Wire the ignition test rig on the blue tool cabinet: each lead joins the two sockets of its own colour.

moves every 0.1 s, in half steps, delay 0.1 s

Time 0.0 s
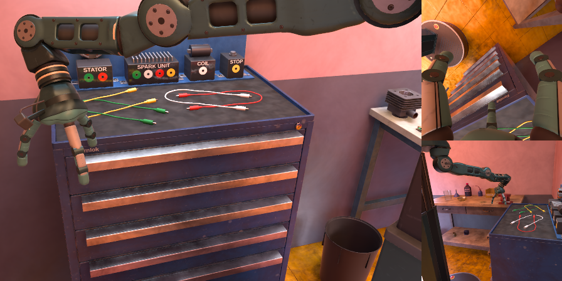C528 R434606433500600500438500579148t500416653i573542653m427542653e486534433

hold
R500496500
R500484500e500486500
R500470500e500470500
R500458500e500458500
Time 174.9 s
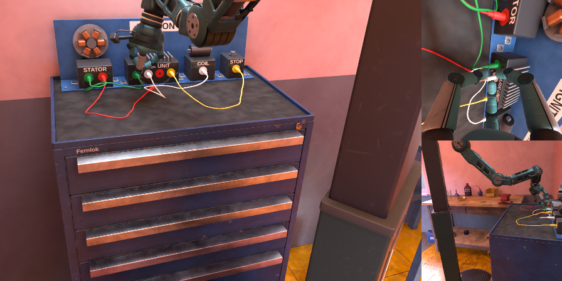C528 R454593546474583549500449586018t500483652i515509652m485509652e502547477

R479506482525436473500
R483508483523438472500
R485506484521438471500
R486506485518436469500
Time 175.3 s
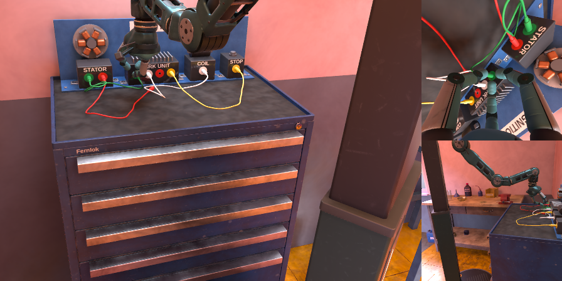C528 R450594542467580550451440564018t500483652i515509652m485509652e499549472

R489506484515436466500
R494506485513438465500
R495506484512438464500
R499506482511440461500
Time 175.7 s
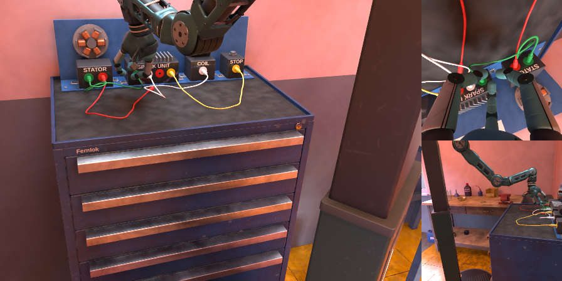C528 R448596539465584542416452524018t500483652i515509652m485509652e495549469

R500504483511440461500
R501504481510440460500
R503504480508440459500
R504506481508440459500
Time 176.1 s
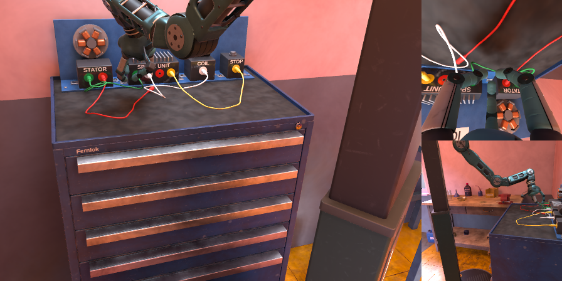C528 R448597534474590534404480479018t500483652i515509652m485509652e493550465

R506506482509442457500
R507508483509444457500
R512510484509444457500
R515514486509442454500
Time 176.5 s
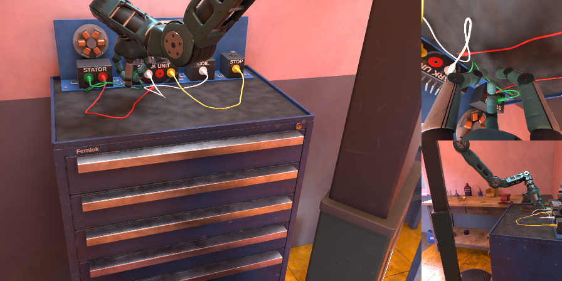C528 R450598531489594532421512439018t500483652i515509652m485509652e493553459

R518516486509444454500
R517516487508446456500
R516514492507456463500
R512510494505470474500
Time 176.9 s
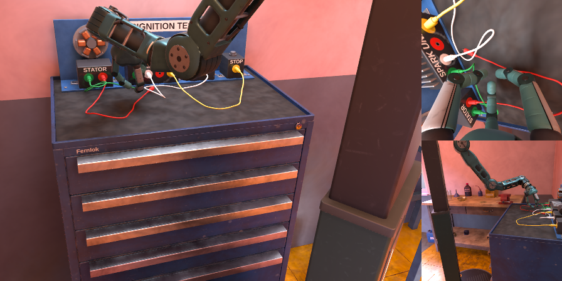C528 R454602528507593537461536415018t500483652i515509652m485509652e497558453

R506506495502484487500
hold
R500500500500500500500
hold
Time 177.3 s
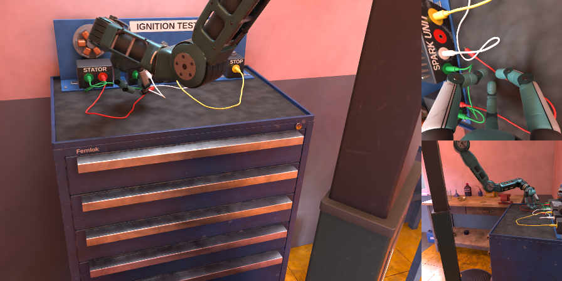C528 R455603527511591539474541413018t500483652i515509652m485509652e498559451

Rt500510499
Rt500524488
Rt500528480
Rt500526477
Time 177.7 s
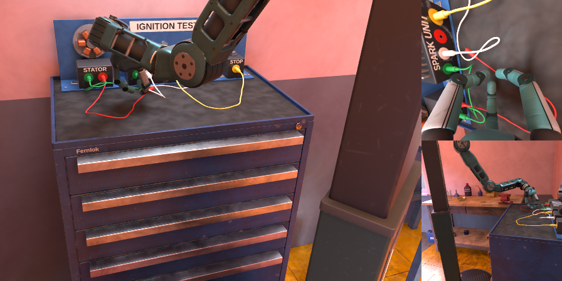C528 R455603528512591539473541413007t500499646i515509652m485509652e498559452

Rt500521475
Rt500517480
Rt500512484
Rt500505487
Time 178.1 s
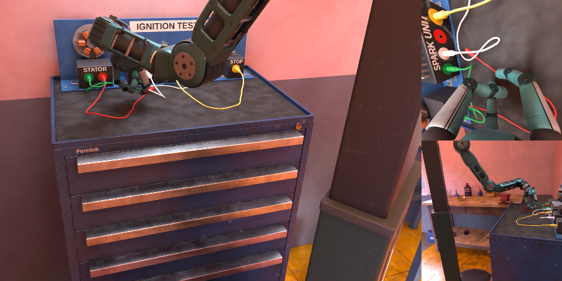C528 R455602528511591539473541413024t500526617i515509652m485509652e498559452

Rt500502493
Rt500499496
Rt500499496
hold
Rt500500495
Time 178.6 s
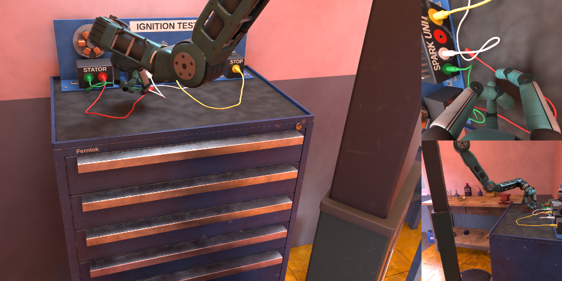C528 R455602528511591539473541413025t500528605i515509652m485509652e498559452

R500502500t500500497
R500510503
R502518504
R501522506t500500501
R499524504498502499500
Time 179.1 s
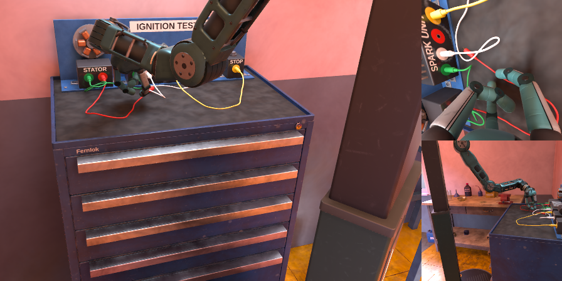C528 R456605528511591539473541413026t500529602i515509652m485509652e498558452

R500522503t500500502
R500518503
R500512500t500501502
R500512500t500501502i502501501m498501501
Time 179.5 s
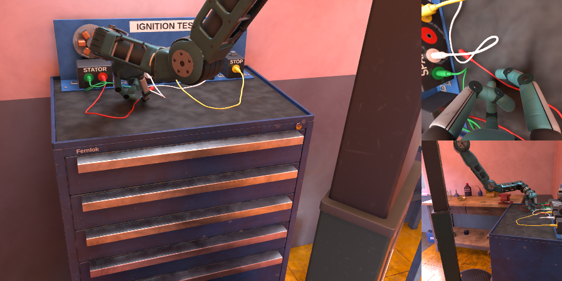C528 R455609529512591539473541413024t500529604i514508651m486508651e497557453

R500512500t500501502i504502502m497502502
Ri505503503m495503503
Ri507504504m494504504
Rm493504504
Ri493496500m507496500
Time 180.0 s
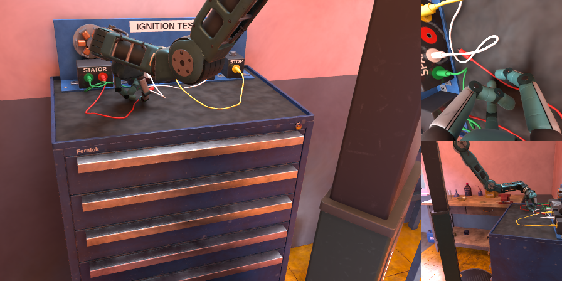C528 R455609529512591539473541413025t500530606i514508652m486508652e497557453

Ri484491490m516491490
hold
R500508503501500498500i492496494m507496494
Ri491495494m509495494
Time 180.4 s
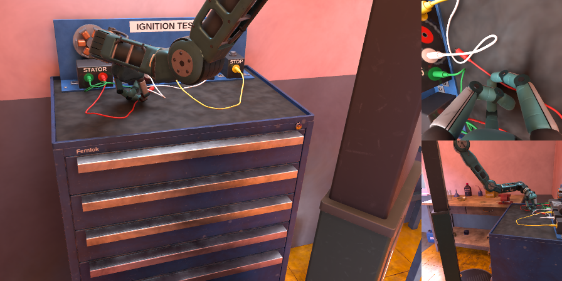C528 R455610529513591539473541413012t500530606i506503647m494503648e497558453

Rm510494493
Rt500499498m511493492
R500500500
Rt500499498
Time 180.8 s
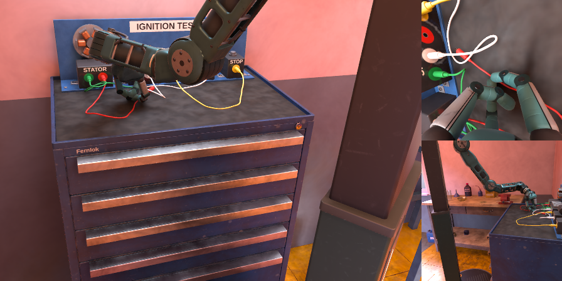C528 R455610529513591539473541413012t500529605i506503647m494503648e497558453

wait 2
R500502500t500500501
R501504498
R497504490500498500500t500501502
R495504476500494500500
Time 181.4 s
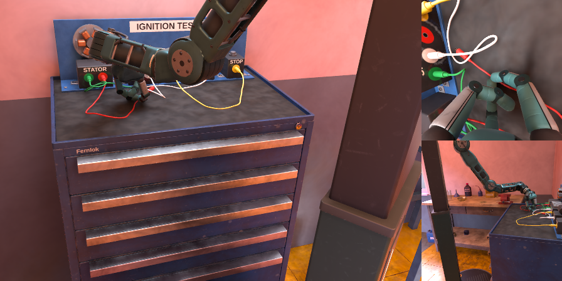C528 R455610528512591539473541413012t500529605i506503647m494503648e497558452

R493504462500488500500m512493491
R492504450498486499500t500500498
R496504445498486499500t500499498
R499504444500486500500
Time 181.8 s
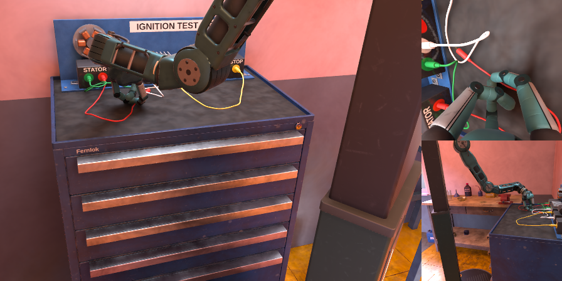C528 R454610520509591540480541411012t500530605i506503647m494503648e502562446

R500504446500486500500
R503504445498486499500
R506504445497486500500t500500501
R509504447498488499500
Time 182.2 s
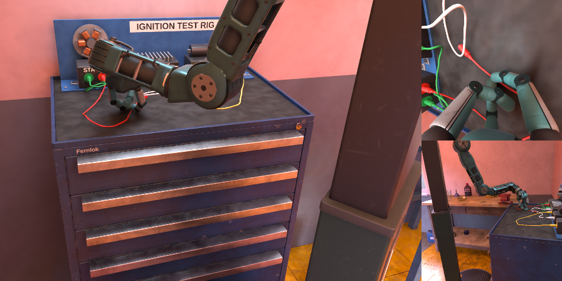C528 R454610509505591541490541409012t500529604i506503647m494503647e509566438

R509504457500490500500t500501502
R507504470
R505504484498496499500
Rt500500498
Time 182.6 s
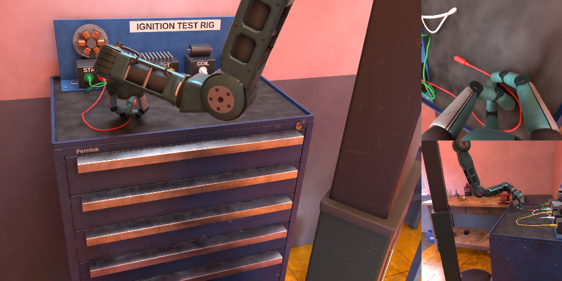C528 R455610501502591541495541409012t500530606i506503647m494503647e514568435

hold
Rt500499498
Ri504502504m496502504
Ri508505504m492505504
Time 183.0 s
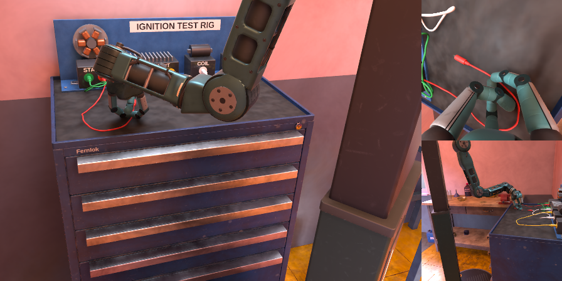C528 R455610501502591541496541409012t500529604i506503648m494503648e514568435

Rt500500501i512507506m487508506
Ri517510507m483510507
Rt500501502i517510507m483510507
Ri518510507m482510507
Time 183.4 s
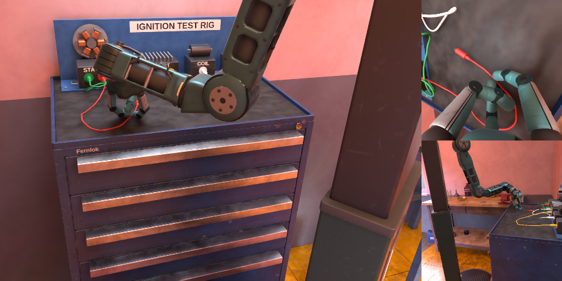C528 R455609501502591541496541409021t500529605i512507650m488507650e514568435

R501512498i518510506m482510506
Rt500499499i518510506m482510506
hold
hold
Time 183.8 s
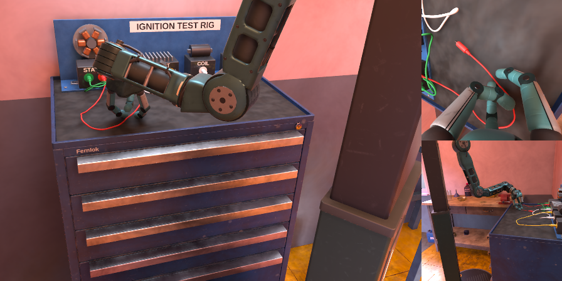C528 R455608501501591542496542409028t500529605i516509652m484510652e514568435

hold
hold
R503492502498500499500
R503466512
R507450548503498500500t500501501i491495497m509495497
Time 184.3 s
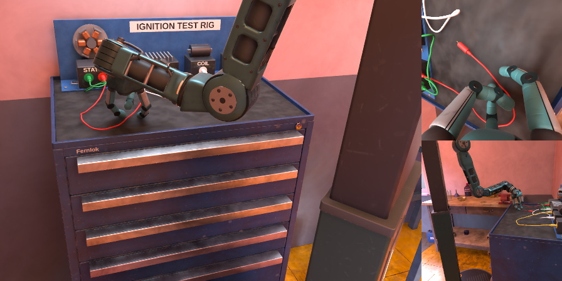C528 R456605502502591541496541409046t500529605i528516656m472516656e514568435

R512448578504496501500t500501502i487492496m513492496
R514480575503494500500
R509502542i496498499m504498499
hold
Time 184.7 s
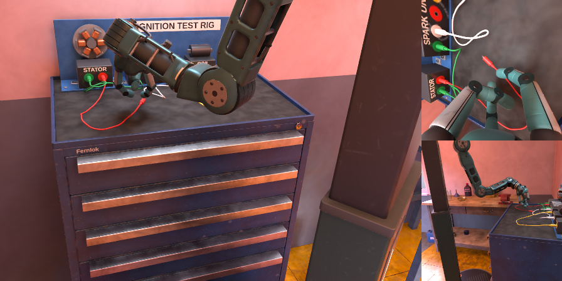C528 R458600515500591542499542409027t500530607i515509652m484509653e512567440

hold
R499492502
R500490507
R500504510500498500500
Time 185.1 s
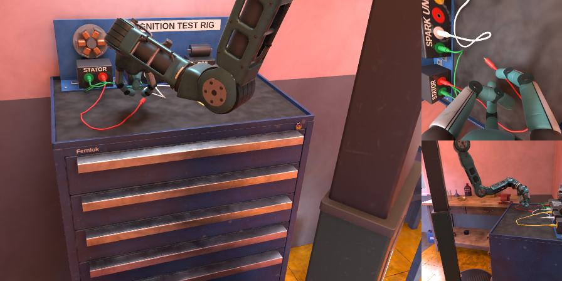C528 R458598516500590543499543410027t500530607i515509653m484509653e512566441

R501522508
R502518504
R500506500
hold
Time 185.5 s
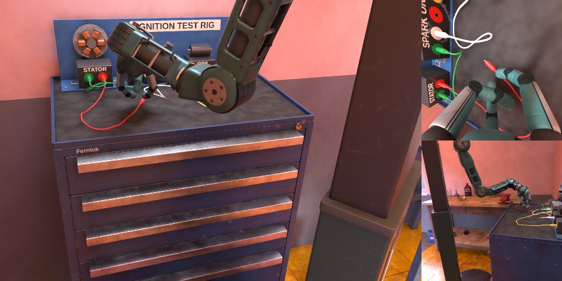C528 R458602517500590543500543410027t500530607i515509653m484509653e512567441

hold
hold
hold
hold
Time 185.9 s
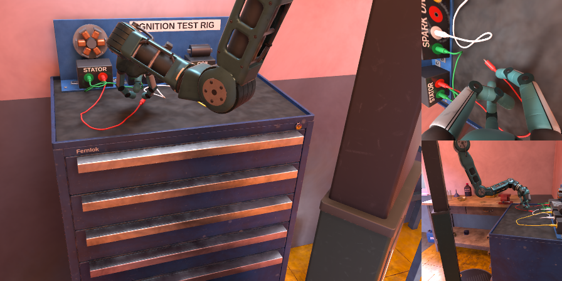C528 R458602517500590543500543410027t500530607i515509653m484509653e512567441

R501508506
R502518511
R502524514
R500524513
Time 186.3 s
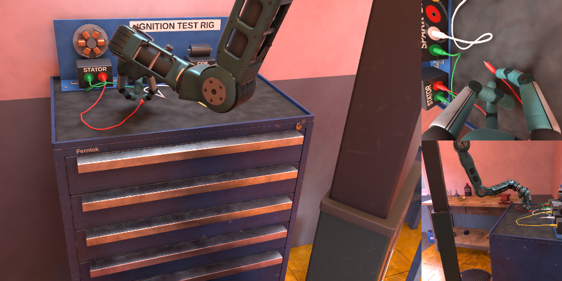C528 R458605519500590543500543410027t500530607i515509653m484509653e512566441

R501522508498500499500
R502518504
R500512500
R500508500
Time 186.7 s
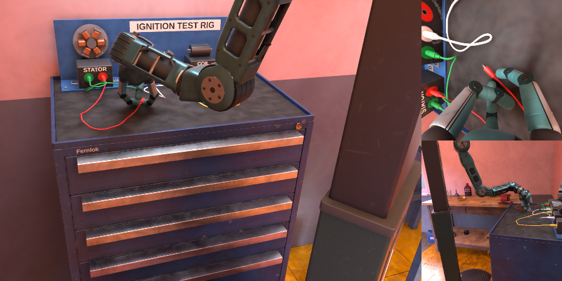C528 R458608520501591542500542409027t500530607i515509652m485509652e512566442

hold
Ri501501500
Rm498501501
Ri502501501
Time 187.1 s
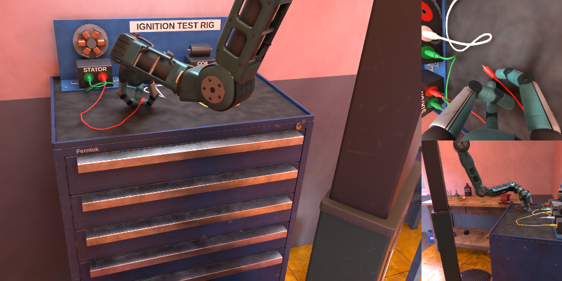C528 R458608520500591542500542409026t500530607i515509652m485508652e512566442

Ri492495500m508495500
Ri484491492m516491491
Ri486492491
Ri492496494m509496494
